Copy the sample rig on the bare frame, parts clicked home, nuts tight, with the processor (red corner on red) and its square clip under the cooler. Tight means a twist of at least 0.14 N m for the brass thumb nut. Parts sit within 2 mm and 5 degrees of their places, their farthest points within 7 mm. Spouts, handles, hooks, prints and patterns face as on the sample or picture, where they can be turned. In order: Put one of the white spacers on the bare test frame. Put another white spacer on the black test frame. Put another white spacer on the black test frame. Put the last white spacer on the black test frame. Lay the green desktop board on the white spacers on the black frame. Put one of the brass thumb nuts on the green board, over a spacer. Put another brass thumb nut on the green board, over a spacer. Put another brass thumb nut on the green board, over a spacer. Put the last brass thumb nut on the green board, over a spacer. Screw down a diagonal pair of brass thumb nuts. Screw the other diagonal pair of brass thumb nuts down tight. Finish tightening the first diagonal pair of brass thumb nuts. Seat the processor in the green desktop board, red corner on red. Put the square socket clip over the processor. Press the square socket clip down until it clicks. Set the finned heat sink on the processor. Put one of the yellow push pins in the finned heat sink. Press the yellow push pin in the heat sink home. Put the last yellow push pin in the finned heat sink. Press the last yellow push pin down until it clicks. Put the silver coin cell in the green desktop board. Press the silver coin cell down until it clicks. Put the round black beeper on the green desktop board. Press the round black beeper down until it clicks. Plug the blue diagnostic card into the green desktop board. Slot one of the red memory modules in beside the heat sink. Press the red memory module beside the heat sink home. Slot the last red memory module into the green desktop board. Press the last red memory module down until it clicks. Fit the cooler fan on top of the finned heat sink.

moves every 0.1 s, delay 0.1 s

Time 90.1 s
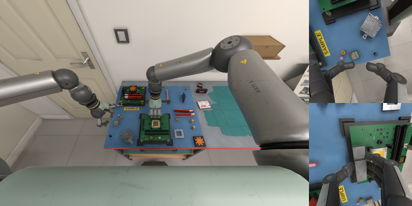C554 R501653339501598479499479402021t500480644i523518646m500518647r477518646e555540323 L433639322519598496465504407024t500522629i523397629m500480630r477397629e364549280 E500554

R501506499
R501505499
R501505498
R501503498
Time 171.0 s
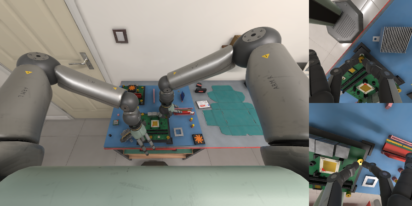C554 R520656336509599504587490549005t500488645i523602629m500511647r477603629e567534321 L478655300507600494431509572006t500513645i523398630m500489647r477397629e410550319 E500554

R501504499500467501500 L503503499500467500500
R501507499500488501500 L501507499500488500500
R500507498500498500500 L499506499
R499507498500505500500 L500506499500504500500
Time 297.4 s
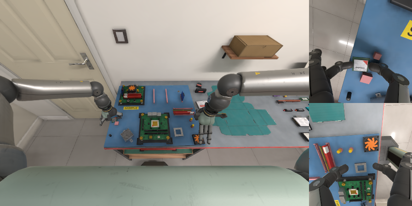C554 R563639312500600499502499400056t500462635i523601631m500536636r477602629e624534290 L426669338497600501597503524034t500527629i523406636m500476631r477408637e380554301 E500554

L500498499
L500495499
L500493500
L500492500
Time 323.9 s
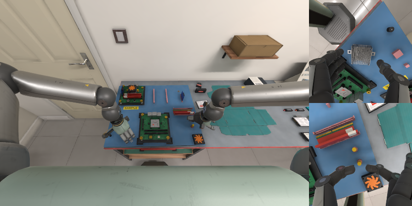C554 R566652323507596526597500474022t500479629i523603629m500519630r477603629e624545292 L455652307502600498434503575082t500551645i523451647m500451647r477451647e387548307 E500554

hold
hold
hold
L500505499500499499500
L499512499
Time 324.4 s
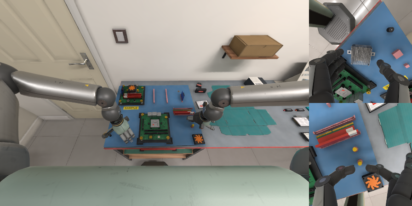C554 R566652323507596526597500474022t500479629i523603629m500519630r477603629e623546292 L455652306502600498434503575082t500551645i523451647m500451647r477451647e387548307 E500554

L499517499
L499519500
L500516499500500500500
L500512499
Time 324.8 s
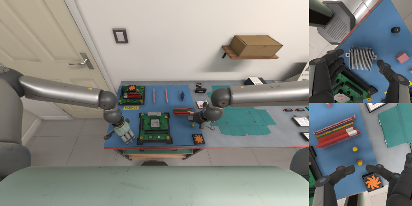C554 R566652323507596526597500474022t500479629i523603629m500519630r477603629e624546292 L454659307503600498433504574082t500551645i523451647m500451647r477451647e387553307 E500554

R500499499 L500506499
hold
hold
Lt500498500i500502500m500502500r500502500
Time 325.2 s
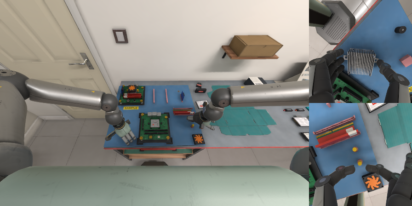C554 R566652323507596526597500474022t500479629i523603629m500519630r477603629e624546292 L454662307503600498433504574082t500551645i523451647m500451647r477451647e388555307 E500554

Lt500495500i500505500m500505500r500505500
L500499499
Li500505500m500505500r500505500
Li500505500m500505500r500505500
Lt500498500i500505500m500505500r500505500
Lt500498500i500505500m500505500r500505500
Lt500497500i500505500m500505500r500505500
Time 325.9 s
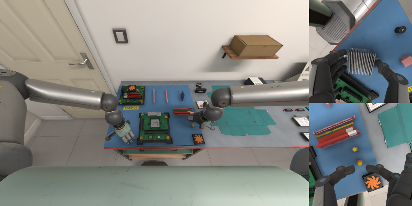C554 R566652323507596526597500474022t500479629i523603629m500519630r477603629e624546292 L454662307503600498433504574070t500546645i523459647m500459647r477459647e387555307 E500554

Lt500496500i500505500m500505500r500505500
Lt500496500i500505500m500505500r500505500
Lt500495500i500505500m500505500r500505500
Lt500495500i500505500m500505500r500505500
Lt500500499i500501500m500501500r500501500
Lt500490498i500504499m500504499r500505499
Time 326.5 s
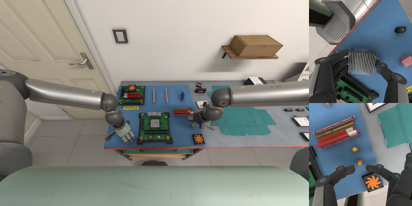C554 R566652323507596526597500474022t500479629i523603629m500519630r477603629e624546292 L454662307503600498433504574060t500543645i523466647m500465647r477465647e387555307 E500554

Lt500479496i500509498m500509498r500510498
Lt500470493i500514497m500514497r500514497
R500498499 L500498499
R500494499 L500493499t500471493i500516497m500516497r500516497
R500491499 L500488499
L499483499
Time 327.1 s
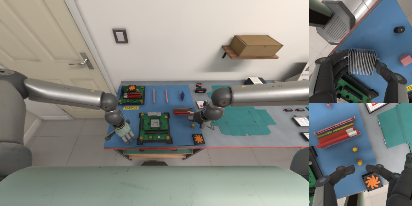C554 R566650323507596526597500474022t500479629i523603629m500519630r477603629e624545292 L454660306503600498433504574056t500540644i523466646m500466646r477466647e387555307 E500554

R499500499 L500479499e499485500
R500504499 L502477500e501483501
R500506499 L505478501500499500500
R500505499 L511481504500495500500
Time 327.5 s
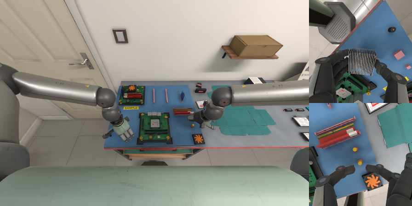C554 R566651323507596526597500474022t500479629i523603629m500519630r477603629e624545292 L455652307503600498433504574056t500540644i523466646m500466646r477466647e387549306 E500554

L519486507500490500500
L533491514500482500500
L545496519500475501500
L554499522500469500500e553503526
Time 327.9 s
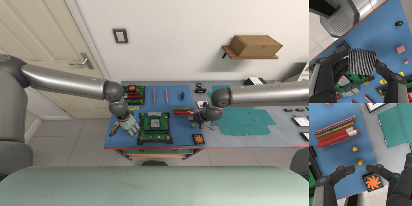C554 R566652323507596526597499474022t500479629i523603629m500519630r477603629e624546293 L466647311504600498419504559056t500540644i523466646m500466646r477466647e394546311 E500554

L557500523500467500500
L553499521500469500500
L546499517500473499500
L538501514501479499500e539497508
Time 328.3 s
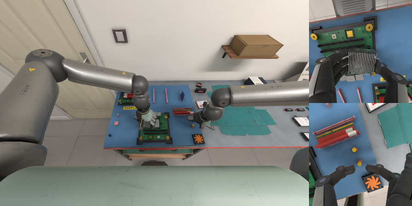C554 R566652323507596526597500474022t500479629i523603629m500519630r477603629e623546292 L489647321504600499401504517056t500540644i523466646m500466646r477466647e416548321 E500554

L527503511501486500500e531492506
L515505507501493500500e519497503
L505507502
L500504500
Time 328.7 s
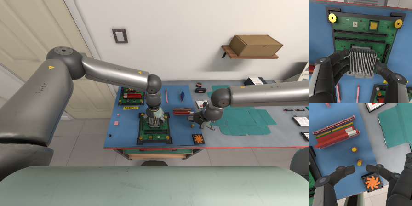C554 R566652323507596526597500474022t500479629i523603629m500519630r477603629e623546292 L500649325504600500400504499056t500540644i523466646m500466646r477466647e429548323 E500554

L498501499500500499500
hold
hold
hold
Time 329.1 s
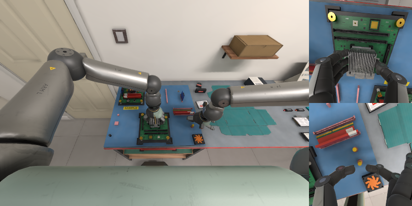C554 R566652323507596526597500474022t500479629i523603629m500519630r477603629e623546292 L500650325504600500400504499056t500540644i523466646m500466646r477466647e430548323 E500554

L501501497
L502503497501500499500
L501505498
L500507498
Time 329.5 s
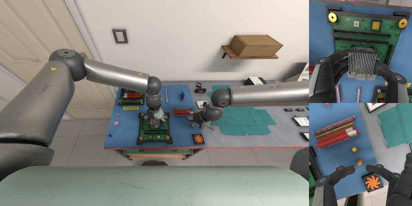C554 R566652323507596526597500474022t500479629i523603629m500519630r477603629e623546292 L501651325505600501400505499056t500540644i523466646m500466646r477466647e430549323 E500554

L499506499
L499505499
hold
hold
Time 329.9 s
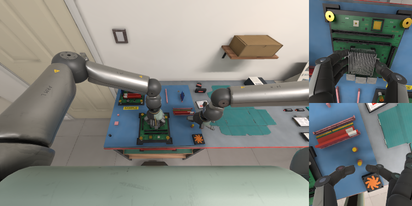C554 R566652323507596526597500474022t500479629i523603629m500519630r477603629e623546292 L501654325505600501400505499056t500540644i523466646m500466646r477466647e430551323 E500554

hold
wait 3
R498503498 Lt500478496i500512498m500512498r500512498
R498508498 Lt500493499i500504499m500504499r500504499
R498516498 L499494499t500501500i500499500m500499500r500499500
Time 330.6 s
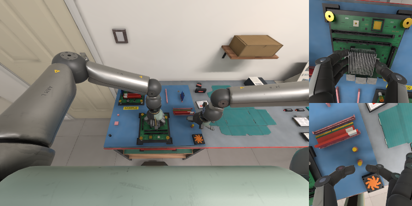C554 R566653323507596526597500474022t500479629i523603629m500519630r477603629e623546292 L501654325505600501400505499057t500540644i523466646m500466646r477466647e430551323 E500554

R497520498e499519502 L499487499
R497520498e501522499 L499479499i500499500m500499500r500499500
R499517498e501517499 L499476500t500501500i500499500m500499500r500499500
R499512498e500510501 L499484499t500502500i500497500m500497500r500497500
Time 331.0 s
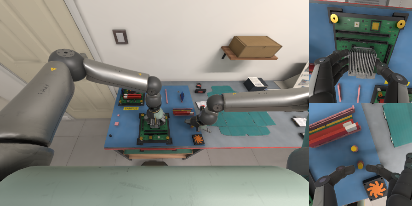C554 R565663322507596526597499474022t500479629i523603629m500519630r477603629e623555293 L501649325505600501400505499061t500543645i523465646m500465646r477464647e430550323 E500554

R499507499e500506501 Lt500506500i500491500m500491500r500491500
R499502499e501502500 L499498500t500508500i500490500m500490500r500490500
R499501499 Lt500505500
Lt500502500
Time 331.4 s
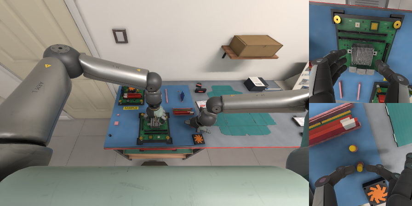C554 R565665322507596526597499474022t500479629i523603629m500519630r477603629e622556293 L501645325505600501400505499074t500548645i523457647m500457647r477456647e429546323 E500554

R499499499 Lt500499500
Rt500502500m500498500
Rt500505500m500495500
hold
Rt500504500m500495500
Rt500503500m500495500
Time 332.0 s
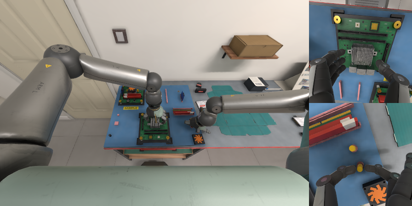C554 R565665322507596526597500474016t500482629i523603629m500516631r477603629e622556293 L501645325505600501400505499076t500548645i523454646m500454646r477454647e429546323 E500554

Rt500503500m500495500
Rt500503500m500495500
Rt500501499i500499501m500496498r500499501
Rt500506495i500496504m500490493r500495504
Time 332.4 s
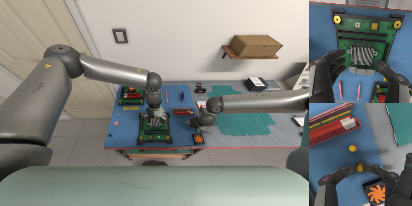C554 R565665322507596526597500474010t500484630i523603629m500512631r477603629e622556293 L501645325505600501400505499076t500548645i523454646m500454646r477454647e429546323 E500554

Rt500510493i500494505m500483488r500494505
R499498499t500511493i500494505m500483488r500494505 L499498499
R499493499t500511494i500494505m500482489r500494505 L499494499
R499487499i500494505r500494505 L498488499
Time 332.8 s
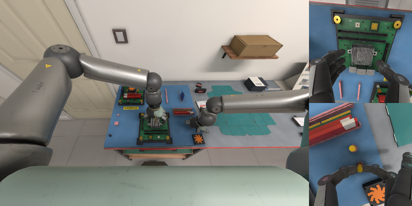C554 R565665322507596526597500474007t500486628i523598633m500510630r477598633e622556293 L501645325505600501400505499076t500548645i523454646m500454646r477454647e429546323 E500554

R499482499i500493505r500493505 L490481499500503500500e493482497
R499479499500499500500i500493505r500493505e502487499 L479478499501508501500e484470495
R499477499 L461485499502518500500e468472490
R499477499i500495503r500495503 L446494499503527500500
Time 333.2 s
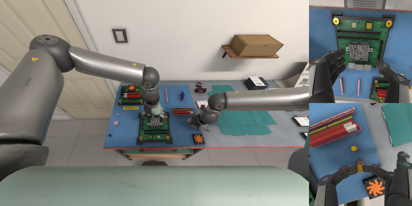C554 R565657322507596526597500475007t500486628i523591639m500510630r477590639e623552292 L496638325505600501400504504076t500548645i523454646m500454646r477454647e425538322 E500554

R496479499 L438499499503531500500e440497481
R492479500500501500500 L436499500503533500500
R483483500500507500500i500497502r500498501 L435501499503533499500
R473487500500513500500 L437500499503533499500
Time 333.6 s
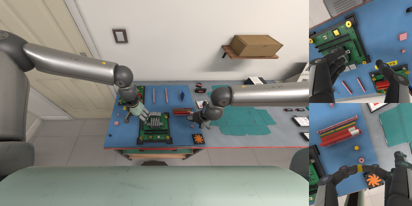C554 R564649322507596526597500474007t500486628i523586642m500510630r477585642e624547292 L472637325506600504412503547076t500548645i523454646m500454646r477454647e401534314 E500554

R459492500500520500500r500498501 L437500499503533498500
R447497500499526500500i500499500r500498501e425490554 L439500500503532498500e449502453
R441500500499529500500i500501499r500498501e413484549 L442500500503530498500e457503453
R441499500500530500500e410478536 L444499500503529498500e464508454
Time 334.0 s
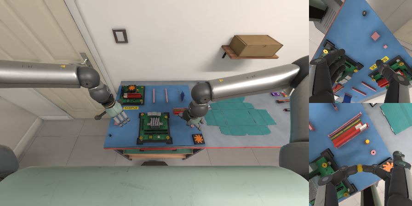C554 R548645323513596523586500449007t500486628i523584643m500510630r477584643e602543310 L445637326511599505443502582076t500548645i523454646m500454646r477454647e376535295 E500554

R441499499500531500500i500498501m500482488r500498501e410474522 L448499499502528498500e470512458
R439499500500532500500e413477511 L453499499501526498500e478511465
R436500501500534501500e418485502 L459499499501522498500e484507472
R436500501500534501500e426490495 L468499499501517498500
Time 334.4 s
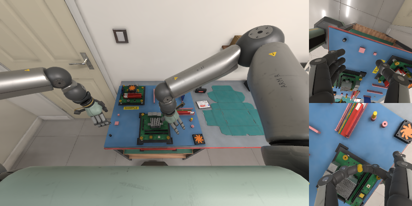C554 R523645324523596515554500416007t500486628i523583643m500510630r477582644e564533322 L423637326516599502481501598076t500548645i523454646m500454646r477454647e363539276 E500554

R439501501500532501500e437502493 L478500500501512499500
R445502500500529501500e450515493 L488502500
R460509500500520501500 L496502500
R478519500500510501500 L500500499
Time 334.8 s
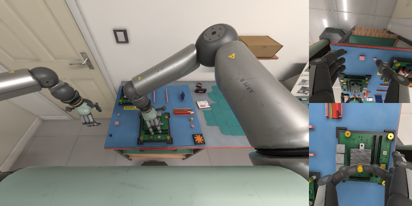C554 R497646325527596503509501400007t500486628i523582644m500510630r477582644e537534319 L412638326519598500499500600076t500548645i523454646m500454646r477454647e360541269 E500554

R492521499
R498515499
R501507499
hold
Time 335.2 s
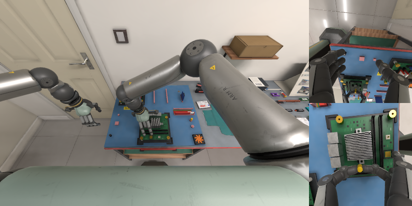C554 R490654325526596501500501400007t500486628i523582644m500510630r477582644e530541318 L412638326518598500499500600076t500548645i523454646m500454646r477454647e359541269 E500554

R501500499
hold
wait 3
R502499499
R503499499 L502498499
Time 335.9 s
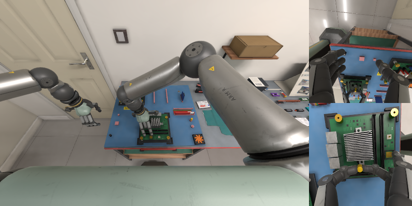C554 R490655325526597501501501400007t500486628i523582644m500510630r477582644e530542319 L412638326518598501498500600076t500548645i523454646m500454646r477454647e359541269 E500554

hold
L502499499
hold
hold
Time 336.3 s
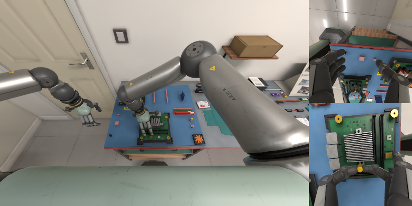C554 R491655325526597501501501400007t500486628i523582644m500510630r477582644e531542319 L412638326518598501498500600076t500548645i523454646m500454646r477454647e359541269 E500554

R502500500499500499500t500513492i500499500m500478485r500499500
R502500500498500498500t500516490m500474480
R503501500497500498500t500517489i500499500m500474479r500499500
R503503501497500499500t500518488i500498501m500473478r500497501
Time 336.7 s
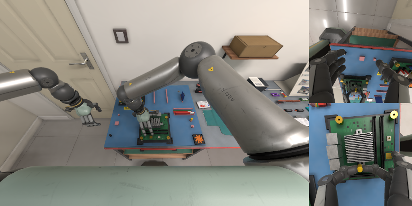C554 R491655325528596499501499400007t500486628i523581644m500510630r477580644e530542318 L412638326518598501498500600076t500548645i523454646m500454646r477454647e360541269 E500554

R503504500i500497501
R502504499
R501503499
hold
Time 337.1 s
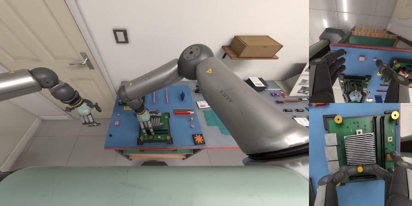C554 R492657326528596497500497400007t500486628i523578645m500510630r477578645e530544318 L412638326518598501498500600076t500548645i523454646m500454646r477454647e360541269 E500554

hold
hold
hold
R501502499
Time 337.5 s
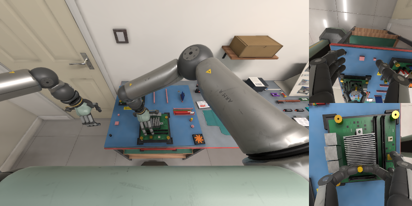C554 R492657326528596497501497400007t500486628i523577645m500510630r477578645e529544318 L412638326518598501498500600076t500548645i523454646m500454646r477454647e360541269 E500554

R501505499
R501507498
R501510498
R501512499
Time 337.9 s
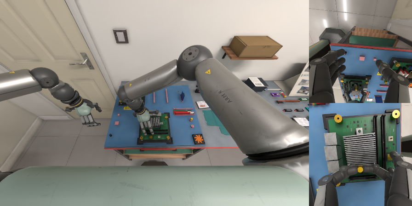C554 R491657326528596497500497400007t500486628i523577645m500511630r477578645e529544319 L412638327518598501498500600076t500548645i523454646m500454646r477454647e360541270 E500554

R502512499
hold
hold
hold
R503503498
